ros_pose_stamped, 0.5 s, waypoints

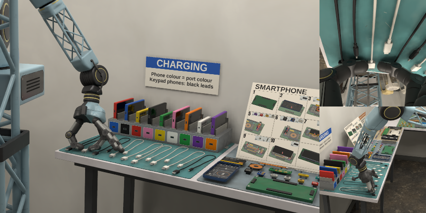R 580 -119 6, -40 -1 -92, -11 -99 6, 17, tips 0 -21 157, 30 125 156, 0 19 160, -30 125 157. Camera -938 -542 495, 97 10 -20, 12 -99 5
pose: {position: {x: 0.5799, y: -0.1185, z: 0.0061}, orientation: {x: 0.978, y: -0.059, z: -0.201, w: 0.018}}
gripper: {position: 0.0170}
thumb: {thumb_x: 0.0000, thumb_y: -0.0210, thumb_z: 0.1573}
index: {index_x: 0.0303, index_y: 0.1251, index_z: 0.1563}
middle: {middle_x: 0.0000, middle_y: 0.0193, middle_z: 0.1602}
ring: {ring_x: -0.0303, ring_y: 0.1246, ring_z: 0.1567}

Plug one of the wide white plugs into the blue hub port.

pose: {position: {x: 0.5780, y: -0.1175, z: 0.0065}, orientation: {x: 0.977, y: -0.058, z: -0.203, w: 0.016}}
gripper: {position: 0.0199}
thumb: {thumb_x: 0.0000, thumb_y: -0.0241, thumb_z: 0.1594}
index: {index_x: 0.0303, index_y: 0.1240, index_z: 0.1576}
middle: {middle_x: 0.0000, middle_y: 0.0195, middle_z: 0.1602}
ring: {ring_x: -0.0303, ring_y: 0.1247, ring_z: 0.1566}
